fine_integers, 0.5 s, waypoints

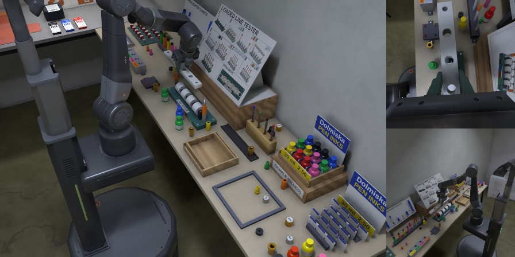R 438 167 184, -1 42 -91, 100 2 0, 33. Base. Camera -170 -1174 1088, 33 68 -65, 89 -45 -1
43788,16723,18427,-19650,-19997,-4308,3339,0,0,0

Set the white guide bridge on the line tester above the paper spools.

44238,9416,16886,-19837,-19853,-4289,2737,-1,6,0
